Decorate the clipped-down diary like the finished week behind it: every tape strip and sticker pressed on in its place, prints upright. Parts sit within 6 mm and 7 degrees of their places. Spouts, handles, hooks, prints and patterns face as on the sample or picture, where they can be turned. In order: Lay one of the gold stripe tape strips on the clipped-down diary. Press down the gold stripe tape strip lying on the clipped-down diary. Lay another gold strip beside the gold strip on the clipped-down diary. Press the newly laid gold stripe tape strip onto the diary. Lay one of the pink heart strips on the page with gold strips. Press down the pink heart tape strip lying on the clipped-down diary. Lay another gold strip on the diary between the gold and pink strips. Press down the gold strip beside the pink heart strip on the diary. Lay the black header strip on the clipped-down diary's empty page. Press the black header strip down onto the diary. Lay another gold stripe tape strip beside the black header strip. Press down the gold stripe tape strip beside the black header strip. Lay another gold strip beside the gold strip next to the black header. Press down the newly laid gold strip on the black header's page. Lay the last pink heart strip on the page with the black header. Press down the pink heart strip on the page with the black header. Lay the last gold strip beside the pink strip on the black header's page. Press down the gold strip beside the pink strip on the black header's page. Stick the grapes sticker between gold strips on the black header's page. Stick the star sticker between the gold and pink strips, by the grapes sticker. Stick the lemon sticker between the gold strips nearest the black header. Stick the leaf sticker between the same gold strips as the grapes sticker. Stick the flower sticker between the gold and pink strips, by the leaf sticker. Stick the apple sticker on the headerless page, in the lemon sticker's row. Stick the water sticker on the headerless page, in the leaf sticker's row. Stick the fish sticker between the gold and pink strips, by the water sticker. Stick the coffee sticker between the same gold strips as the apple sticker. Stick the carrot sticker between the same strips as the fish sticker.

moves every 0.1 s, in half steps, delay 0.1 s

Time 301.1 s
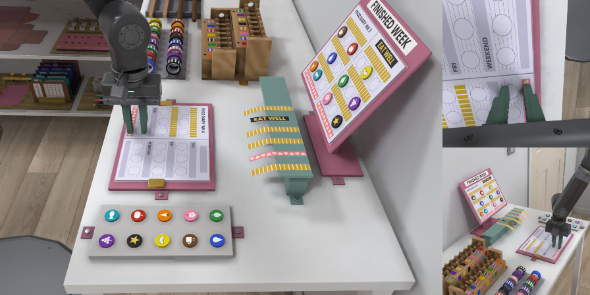C542 R467639415500600501400500497018e434494416

R506462501498486500500
R516450501500474498500
R530450501502466498500
R542454501500462500500
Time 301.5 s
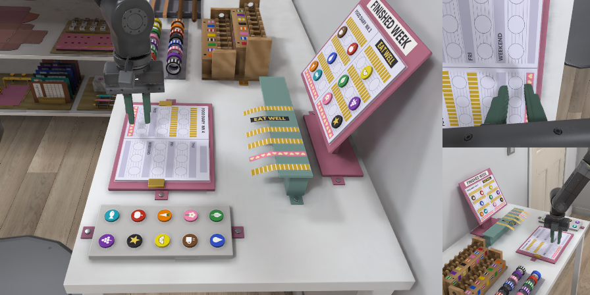C542 R469631416500600500401500484023e429490413

R554460503500462500500
R562466505500462500500
R566470505500462500500
R566474505500460500500
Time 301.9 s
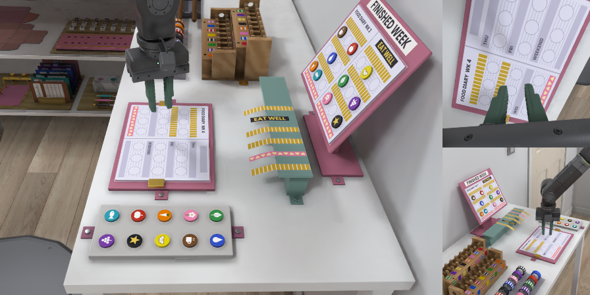C542 R482622417500600500410500456023e428488409

R566478503500460500500
R566482503500462500500
R566484503500462498500
R564488503500462498500
